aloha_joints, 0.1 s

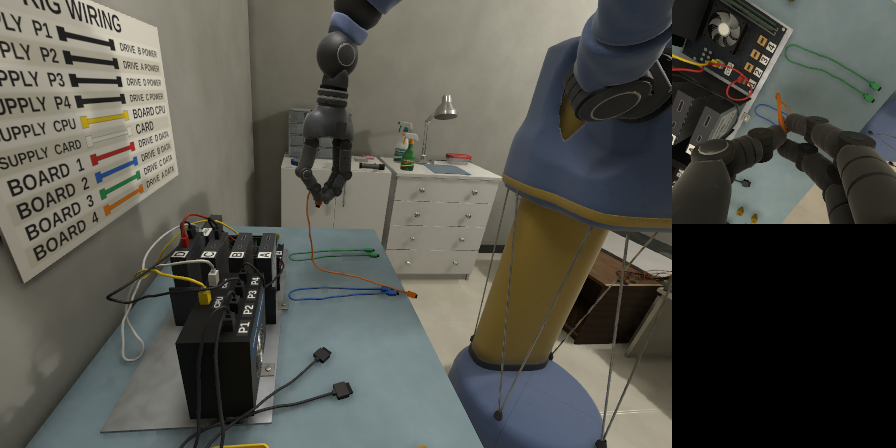R joints 136 32 88 116 50 19 -7, 164 -876 1025, 3 -6 -100, -50 87 -6, 0, tips 0 -9 175, 15 10 178, -15 3 176. Torso joints 684. Base. Camera 787 -901 1231, -91 9 -41, 7 100 7
[2.372, 0.563, 1.538, 2.024, 0.880, 0.329, -0.122, 0.00, 0.000, -0.009, 0.175, 0.015, 0.010, 0.178, -0.015, 0.003, 0.176, 0.684, 0.000, 0.000, 0.000]

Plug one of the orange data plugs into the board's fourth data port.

[2.412, 0.590, 1.519, 2.032, 0.876, 0.304, -0.001, 0.00, 0.000, 0.002, 0.170, 0.015, -0.001, 0.174, -0.015, -0.001, 0.174, 0.684, 0.000, 0.000, 0.000]
